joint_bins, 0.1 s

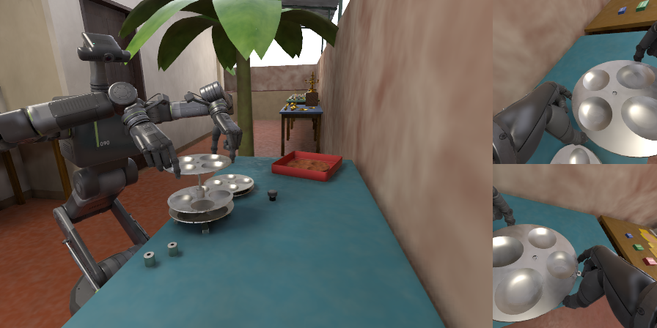R joints 105 36 -80 103 -117 83 -98, 576 -93 186, 3 20 -98, 98 -18 0, 51, tips 11 3 124, 14 93 125, 6 43 72, -10 40 65, -21 39 58. L joints 105 36 -81 93 73 -69 54, 607 88 187, -4 -20 -98, -99 17 0, 52, tips 12 -1 124, 13 -92 125, 6 -44 73, -10 -40 65, -22 -40 59. Torso joints 177. Base. Camera 1155 -502 407, -58 76 -30, 80 60 -3

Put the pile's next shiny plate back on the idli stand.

127 128 128 128 127 128 128 129 128 128 128 128 128 128 128 128 128 128 128 128 128 128 128 127 128 128 128 127 128 128 132 128 128 128 128 128 128 128 128 128 128 128 128 128 128 128 128 128 128 128
